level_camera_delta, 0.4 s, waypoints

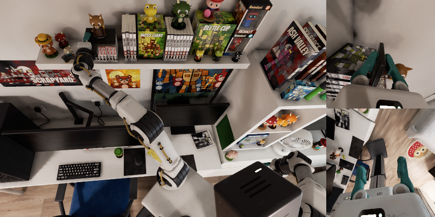R 609 866 182, 0 100 0, 77 0 -63, 72. L -260 552 644, -10 0 100, 1 -100 0, 11. Camera 1474, 9 86 50, 99 -10 0

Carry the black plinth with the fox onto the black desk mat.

R500500500500500500500 L518492346500498499489
